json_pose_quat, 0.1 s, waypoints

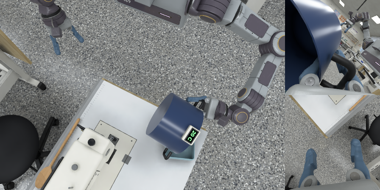R 354 -161 271, 23 32 -92, 88 -48 5, 72. L 335 284 181, 26 -95 16, -88 -16 45, 7. Camera 625 250 918, -31 -16 -94, -44 90 -1
{"right": {"position": [0.354, -0.161, 0.271], "rotation": [0.081, -0.840, -0.504, -0.184], "gripper": 0.072}, "left": {"position": [0.335, 0.284, 0.181], "rotation": [0.591, 0.592, -0.261, 0.481], "gripper": 0.007}}

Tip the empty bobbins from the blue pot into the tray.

{"right": {"position": [0.355, -0.161, 0.271]}, "left": {"position": [0.336, 0.284, 0.183], "rotation": [0.589, 0.587, -0.266, 0.488], "gripper": 0.006}}
